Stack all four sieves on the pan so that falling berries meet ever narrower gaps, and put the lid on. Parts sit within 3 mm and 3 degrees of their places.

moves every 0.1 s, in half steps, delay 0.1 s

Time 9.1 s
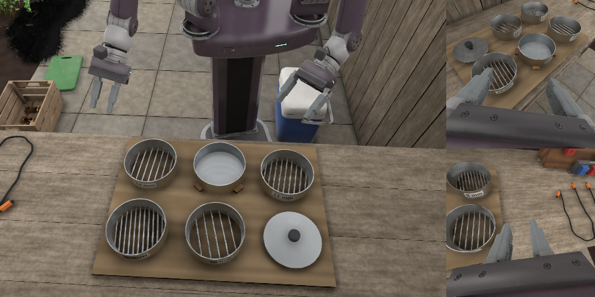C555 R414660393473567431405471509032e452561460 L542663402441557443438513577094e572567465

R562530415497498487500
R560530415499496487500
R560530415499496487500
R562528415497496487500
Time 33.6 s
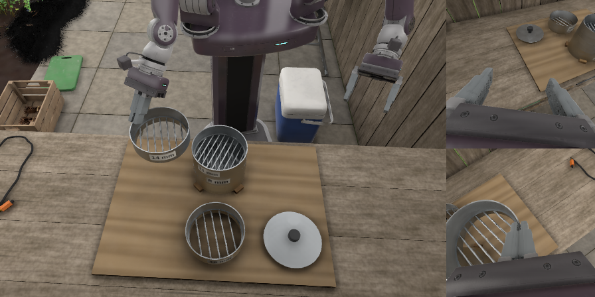C555 R440657384468572439411499545004e469565465 L590658401464558426415513551094e589565474

R604480476498468498500
R608490477498468498500
R600496481498474498500
R589498487500482498500
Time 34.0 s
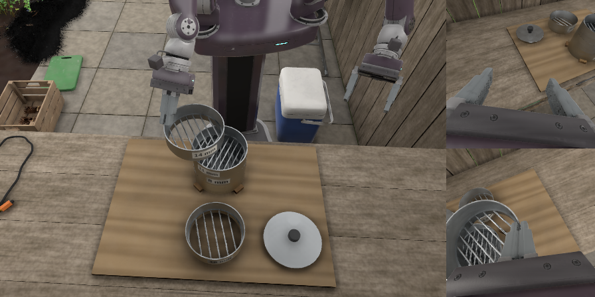C555 R461653379483572433403499525004e473562467 L590658401464558426415513551094e589565474

R569502493500490498500
R544506497498494498500
R522504501
hold
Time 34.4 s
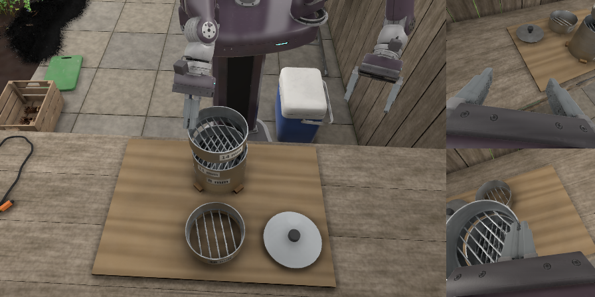C555 R474655377487573432402499518004e476562464 L590658401464558427415513551094e589565474

hold
hold
hold
R500504500
R500512498500500498500
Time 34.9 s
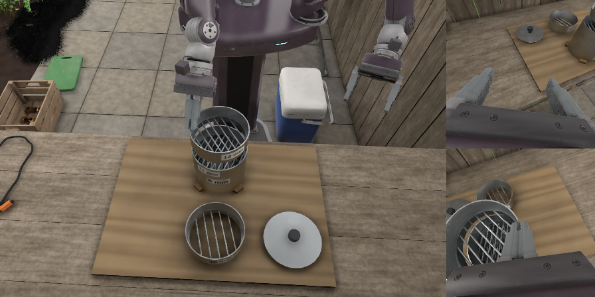C555 R474655377487573432402500518004e476562464 L590658401464558426415513551094e589565474

R500514500
R502514502e500510492
R502512502e500508490
R500512502e500506490
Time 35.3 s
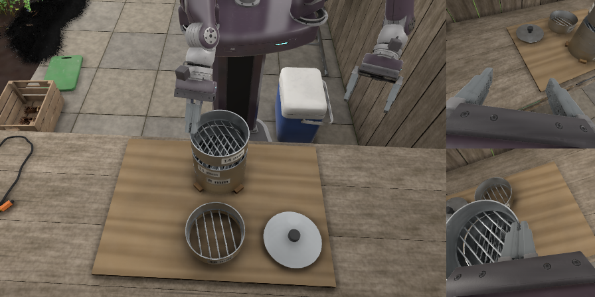C555 R474658377488573433402500518004e477564462 L590658401464558426415513551094e589565474

R499514504e500508490
R499514504
R499510504
R500508502
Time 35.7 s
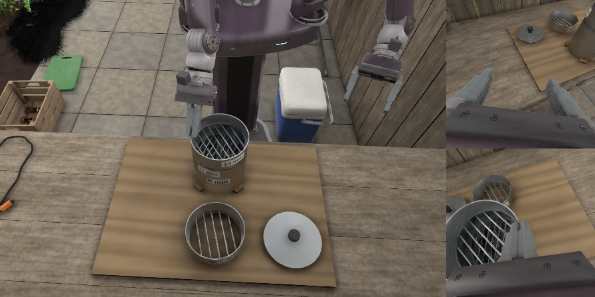C555 R474662377488573433402500518004e477566460 L590658401464558426415513551094e589565474

R500506502
R500504502
hold
hold
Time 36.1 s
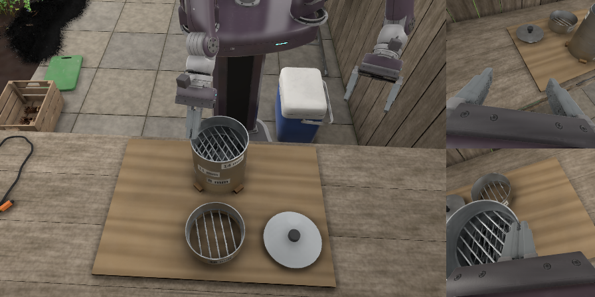C555 R474664377488573432402500518004e477568459 L590658401464558426415513551094e589565474

R499502504500500500528
hold
R500500502
hold
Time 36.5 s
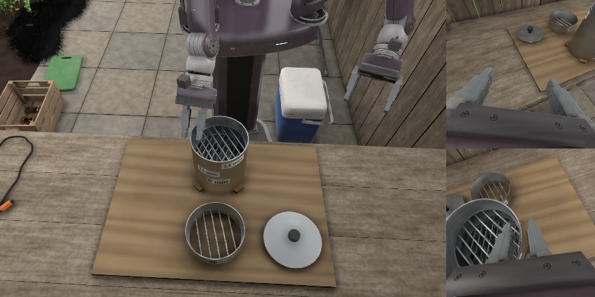C555 R474664377487573433402500518032e477568459 L590658401464558426415513551094e589565474

R500496502
R501486504
R500474508
R502454511
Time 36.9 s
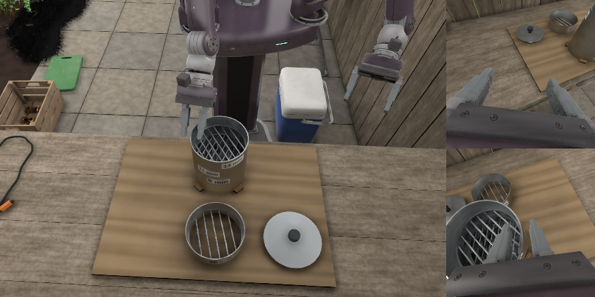C555 R475663377488573432402500518032e477567460 L590658401464558426415513551094e589565474

R500440508
R498448491500498500500
R493468468500496500500
R491494439500488500500
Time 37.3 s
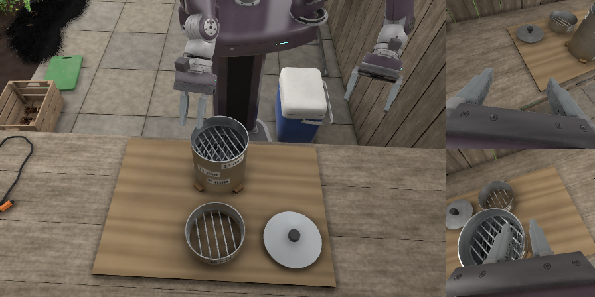C555 R474652376488573432401500517032e476560463 L590658402464558426415513551094e589565474

R488512417498478500500
R486522407496472499500
R484526404496470499500
R484526404498470500500
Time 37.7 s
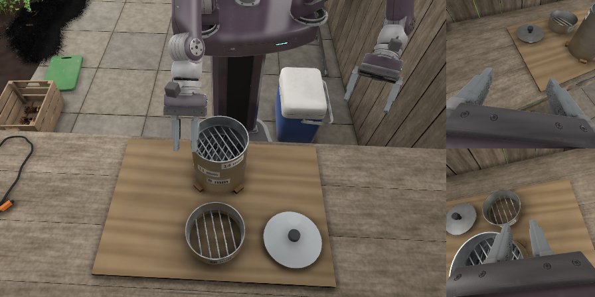C555 R472656358500572431400501501032e474568454 L590658401464558426415513551094e589565474

R487528403496470501500
R491534402496470501500
R494542406496468499500
R501554414494468499500
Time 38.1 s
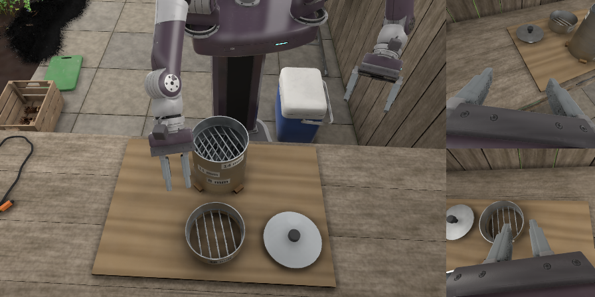C555 R470663336515572432402500478032e469588440 L590658401464558426415513551094e589565474

R509562422494470499500
R517566440496476499500
R522564458496482499500
R520548476496490499500
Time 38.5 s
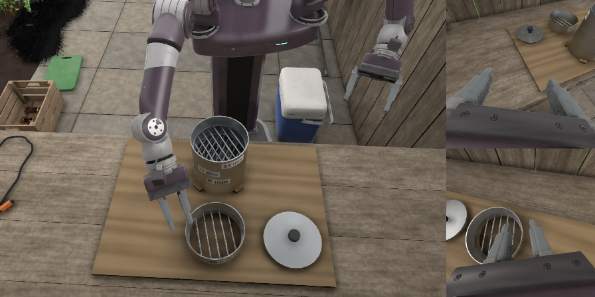C555 R472677321529571436409501459032e464608424 L590658401464558426415513551094e589565474

R513530489
R507512497
R502502500498500502500
hold
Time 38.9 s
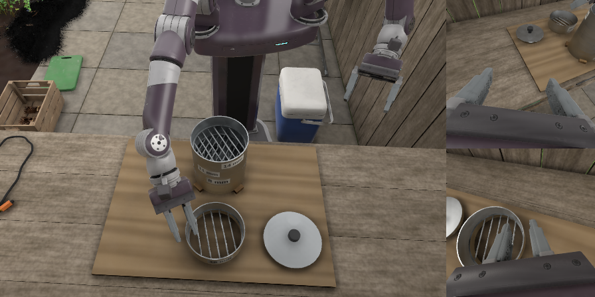C555 R475683318532570436410500457032e464617420 L590658401464558426415513551094e589565474

hold
R502508500
R504520499
R505532495
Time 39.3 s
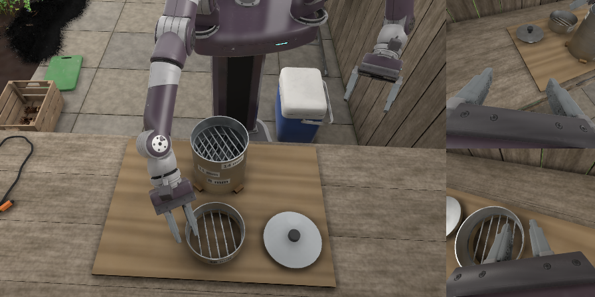C555 R475685318531570435410500456032e465617419 L590658401464558426415513551094e589565474

R506538493
R505536495
R503522497
R500508500
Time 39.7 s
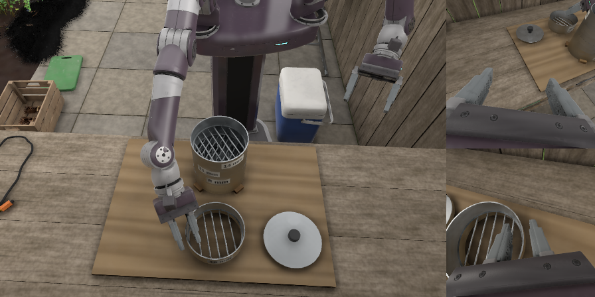C555 R476692316531570435410500456032e465624417 L590658401464558426415513551094e589565474

hold
hold
hold
R500498502500500500468
hold
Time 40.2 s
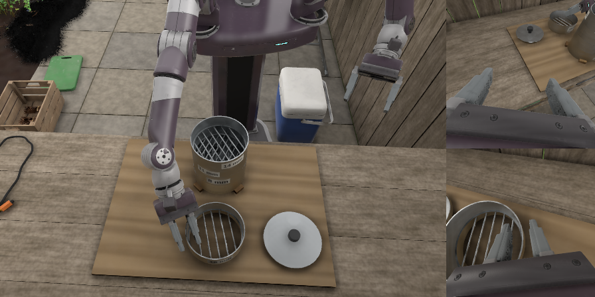C555 R476693316531569435410500456032e465625417 L590658401464558426415513551094e589565474

hold
R502498502
Re499496496
Re498482489 Le502500498
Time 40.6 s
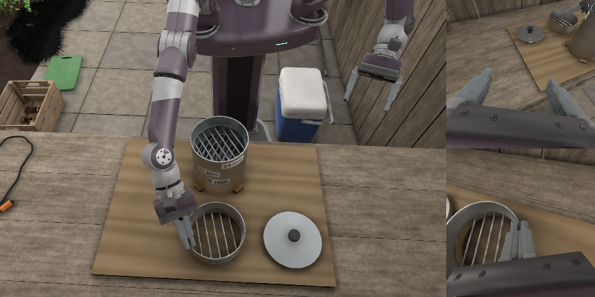C555 R476693316531569435410500457004e465625417 L590658401464558426415513551094e589565474

Re498472483 Le500502500
hold
hold
hold
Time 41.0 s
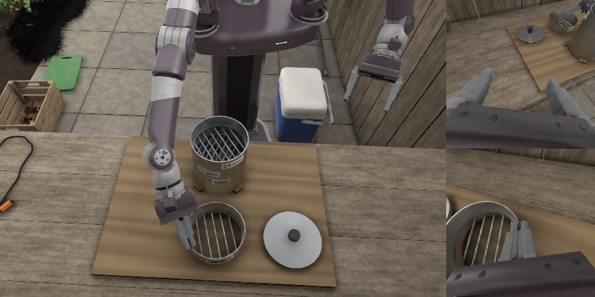C555 R476693316531569435410499457004e465621415 L590658401464558426415513551094e589565474

R502496502
R502488502
R501472504
R499444506500502498500
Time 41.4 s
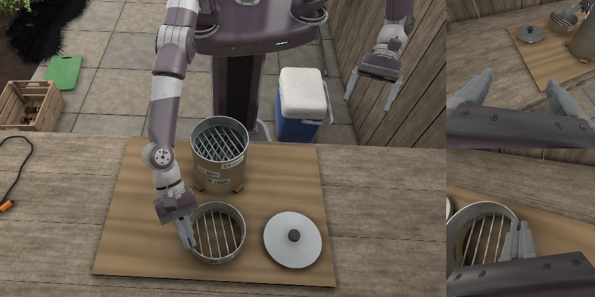C555 R476692316531570435410499456004e465620415 L590658401464558426415513551094e589565474

R497420512500508498500
R496402520500516498500
R494394525500522498500
R495390530500526500500
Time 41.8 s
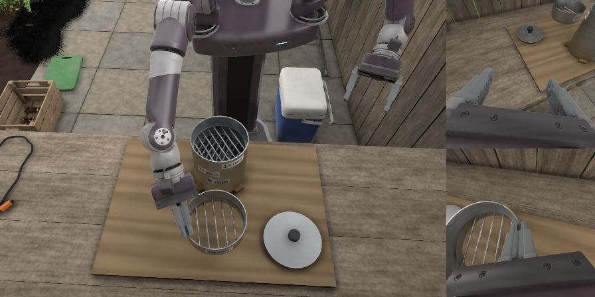C555 R475675319526569433407500464004e466606419 L590658401464558426415513551094e589565474

R494390536500526500500
R495396548500526498500
R497406561500526498500
R497422577500526498500
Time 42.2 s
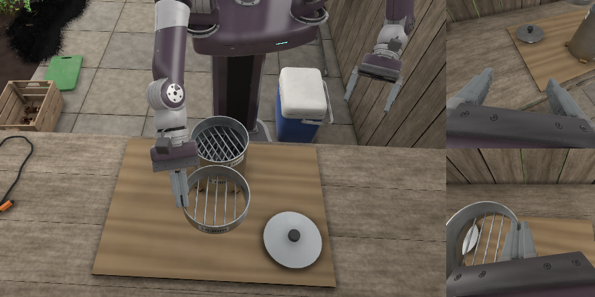C555 R474654327512569429402500483004e470584428 L590658401464558427415513551094e589565474

R500440592502526498500
R501462605502526498500
R502480609500524498500
R500492611500524500500e515450569
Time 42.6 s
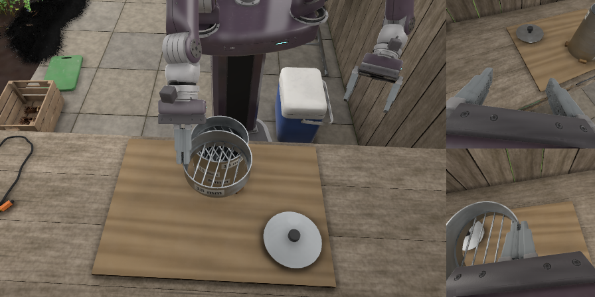C555 R474643347499569428400500501004e474563443 L590658401464558426415513551094e589565474

R500498611502524500500
R500502609502518498500
R501504597502512498500
R499510567502508498500
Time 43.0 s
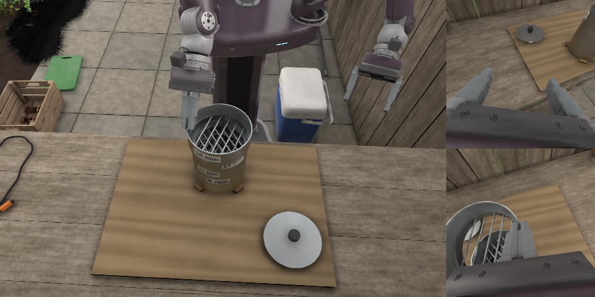C555 R474642369489569429401500516004e476554458 L590658401464558426415513551094e589566475

R500512537
R500508516
hold
hold
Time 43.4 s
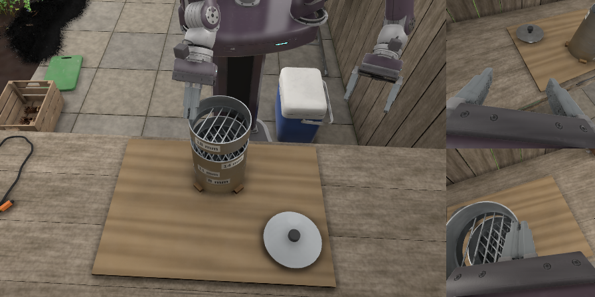C555 R474644376487570430402499518004e477552464 L590658401464558427415513551094e589566474

R500496502498500498500
hold
hold
R499504504498500500500
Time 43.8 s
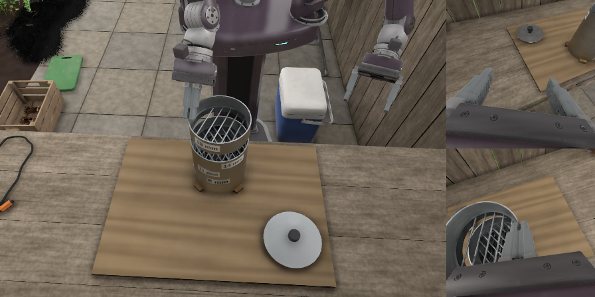C555 R474644376487570429402500518004e476552464 L590658401464558426415513551094e589566475

R497512503
R499514504
R500514502500500500500
R500514502
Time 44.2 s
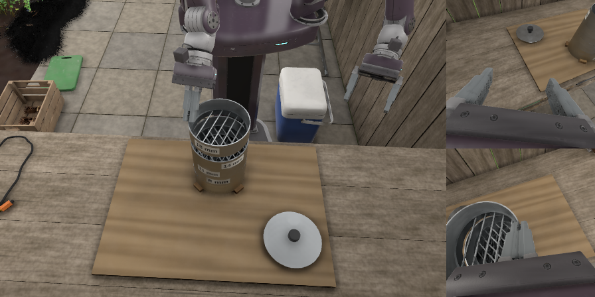C555 R474647376487569429402500518004e477554462 L590658401464558426415513551094e589566474

R500512502
R501512504
R501512504
R499512504
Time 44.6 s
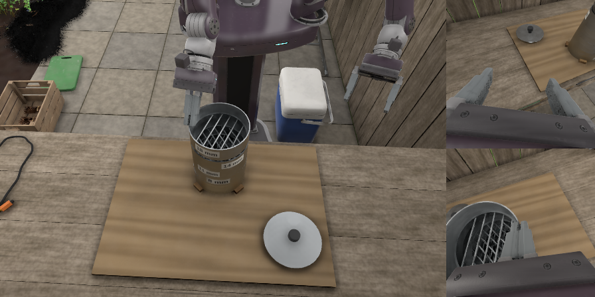C555 R474651377486569429402499518004e477555460 L590658401464558426415513551094e589566475

R499508504
R499508504
R499504504
R499502504
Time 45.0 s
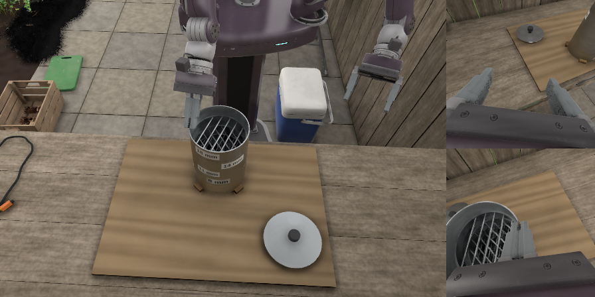C555 R474653377487569429402499518004e477557458 L590658401464558426415513551094e589566475

hold
hold
R500502502500500500540
R500502502500500500540
R500502502500500500540
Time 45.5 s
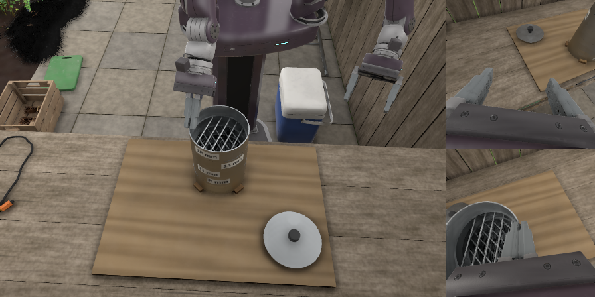C555 R474653377486569429402499518004e477557458 L590658401464558426415513551094e589566474

R500502502500500500540
R500502502500500500540
R500500502498500500540
hold
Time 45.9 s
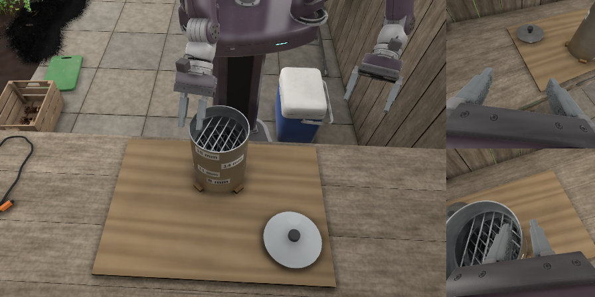C555 R474654377486569429402499518044e477557458 L590658401464558426415513551094e589566474

hold
R499490504
R501480506
R504464511
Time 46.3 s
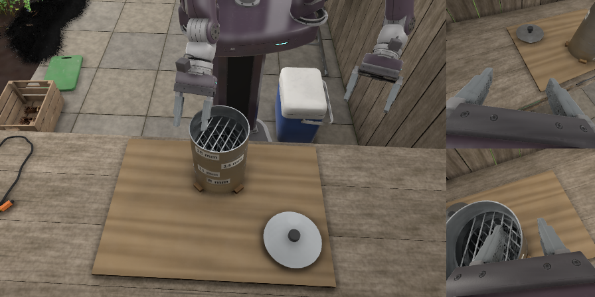C555 R474653377486569429402499518058e477557458 L590658401464558426415513551094e589566474

R505444513
R515438505
R531444490500498500500
R550464468500496500500
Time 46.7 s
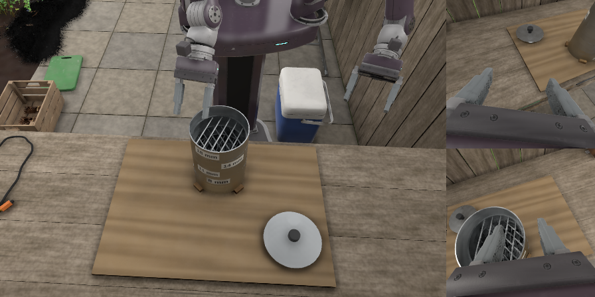C555 R476643379486569429402499518058e477552466 L590658402464558426415513551094e589566474

R568482445500492498500
R576494433500490498500
R581496430500488500500
R583496432500486500500
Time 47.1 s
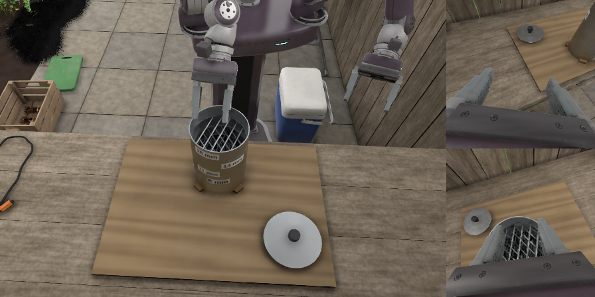C555 R489639368490569429401500514058e481552460 L590658401464558426415513551094e589566474

R581494432498486500500
R581498430498486500500
R579504430498486500500
R577518431498486498500
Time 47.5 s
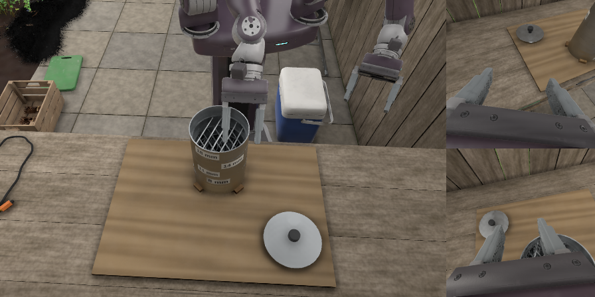C555 R507639353496570429400499504058e489558448 L590658402464558426415513551094e589566475

R574532435498486498500
R568548441498486500500
R559566448498488500500
R549580456498488498500
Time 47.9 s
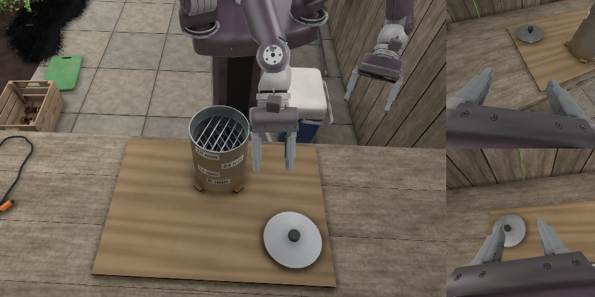C555 R523646339504570429400499494058e497569435 L590658401464558426415513551094e589566475

R541588464498486498500
R536592469498486500500
R531594472498488500500
R528592474498490500500
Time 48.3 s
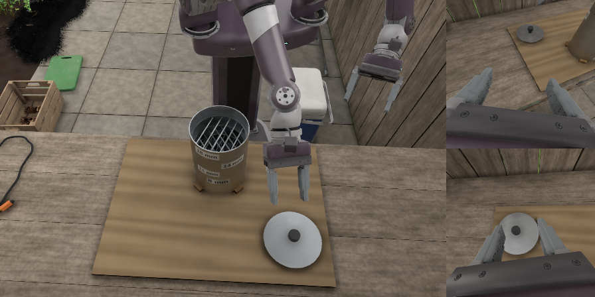C555 R534665331511570429401500485058e503585424 L590658401464558426415513551094e589566475

R526582475498492500500
R520564482
R513542489498498498500
R505522495
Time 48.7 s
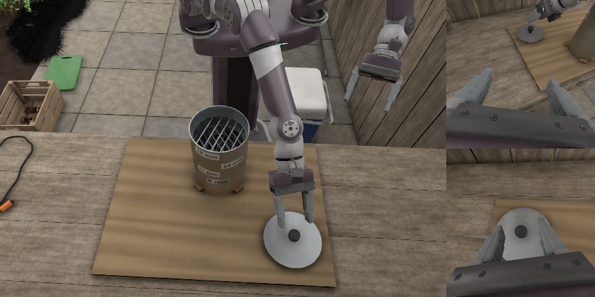C555 R540683326514570430402500480058e507601418 L590658401464558426415513551094e589566475

hold
R498500502500500500500
hold
hold
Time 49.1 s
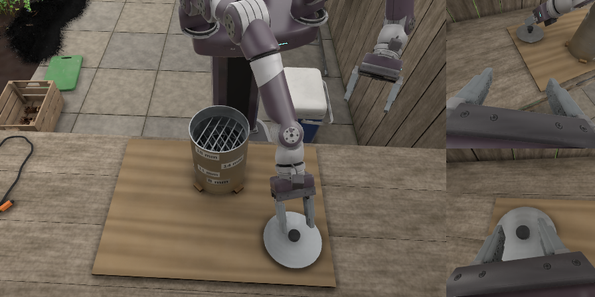C555 R541686325515569430402500479058e507605417 L590658402464558426415513551094e589566475

hold
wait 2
R495496503
hold
hold
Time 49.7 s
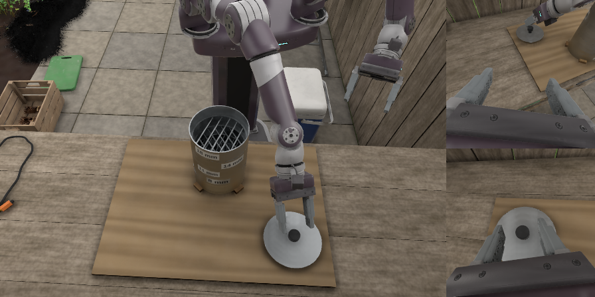C555 R540685325515570430402500479058e507604417 L590658401464558426415513551094e589566475

hold
R500510502
R502520500
R503534497
R503540495
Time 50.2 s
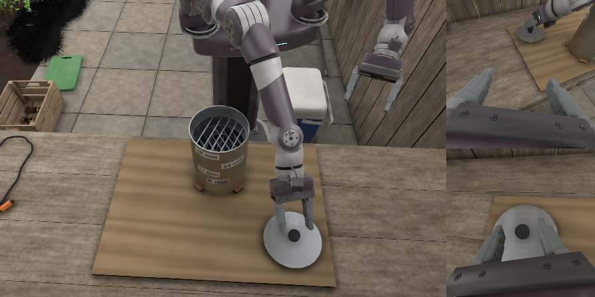C555 R541689325515570430402500479058e507606416 L590658401464558426415513551094e589566475

R501536494
R499522496
R498510500
hold
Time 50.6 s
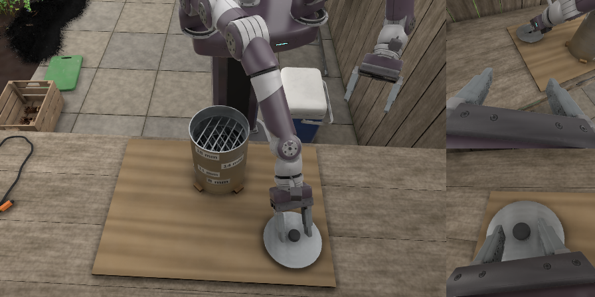C555 R541696323515570430402500479058e508614415 L590658401464558426415513551094e589566475

hold
hold
R497498503500500500460
R497498503500500500460
R497498503500500500460
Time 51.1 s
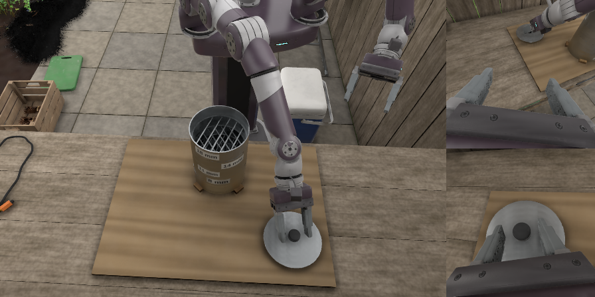C555 R541696323515570430402500479050e508615415 L590658401464558426415513551094e589566475

R500498502500500500490
R499490504500500500490
R497478503498500500490
R495456505
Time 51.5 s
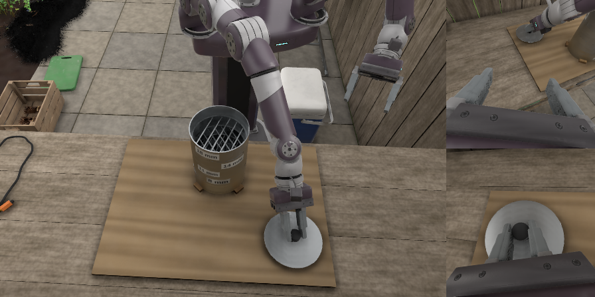C555 R541696323515570430402500479029e508614415 L590658401464558426415513551094e589566475

R491430512500500500500
R485408521
R479398528
R474394533500502500500
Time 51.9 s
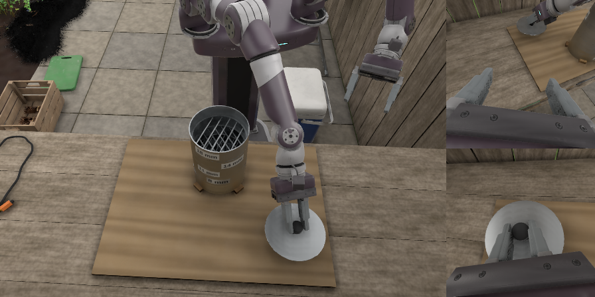C555 R540682325515569430402500479029e506602417 L590658401464558426415513551094e589566475

R472392535
R472392535500502500500
R472394535500502500500
R468400542500502500500
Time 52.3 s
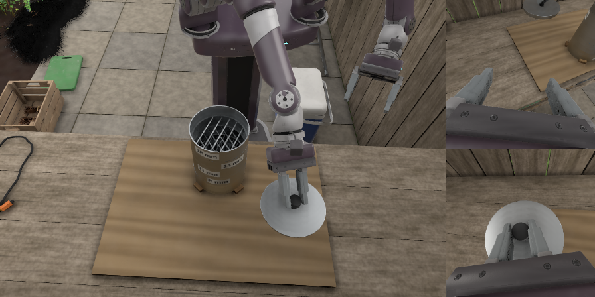C555 R535660331515569429402500480029e502582426 L590658401464558426415513551094e589566475

R460408552500502500500
R449426564500502500500
R439448579502502500500
R434470586502502500500
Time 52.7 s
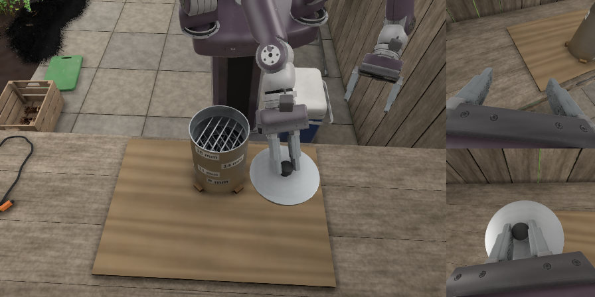C555 R527641341514569429402500481029e495566438 L590658401464558427415513551094e589566475

R431488591
R430500593500502500500e462460567
R430504595502504500500e464466568
R432506591
